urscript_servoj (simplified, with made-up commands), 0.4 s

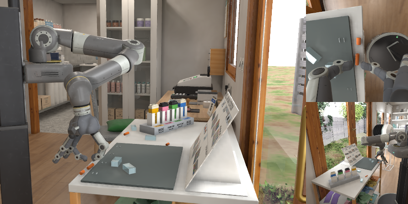R joints 14 95 -65 129 91 92 44, 159 -383 31, 11 -8 -99, -75 65 -14, 19, tips 0 -22 158, 30 125 157, 0 20 160, -30 122 159. Torso joints 892. Base. Camera -69 -1455 438, 41 90 -17, 91 -41 1
servoj([0.2376, 1.6664, -1.1302, 2.2596, 1.5885, 1.6109, 0.7736])
rq_move(223)
set_thumb([0.000, -0.022, 0.158])
set_index([0.030, 0.125, 0.157])
set_middle([0.000, 0.020, 0.160])
set_ring([-0.030, 0.122, 0.159])
set_torso([0.892])
set_base([0.000, 0.000, 0.0000])

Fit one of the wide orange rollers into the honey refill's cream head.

servoj([0.2352, 1.6740, -1.1255, 2.2556, 1.6015, 1.6047, 0.7760])
rq_move(224)
set_thumb([0.000, -0.023, 0.158])
set_ring([-0.030, 0.126, 0.156])
set_base([0.000, 0.000, -0.0004])
